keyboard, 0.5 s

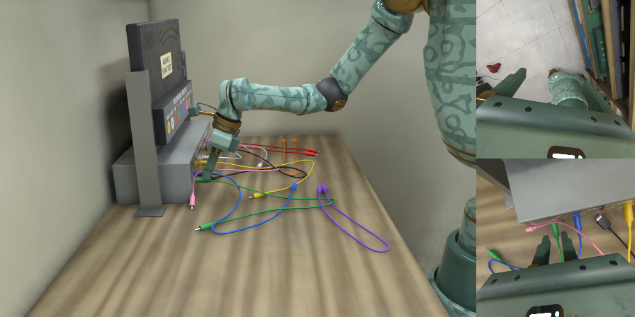R -94 385 1093, -39 92 3, 4 -1 100, 23. L 505 345 509, 0 100 0, -77 0 64, 110. Base. Camera 1230, -1 31 95, 100 5 0

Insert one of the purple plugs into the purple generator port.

R> d78 r20 s8 q39
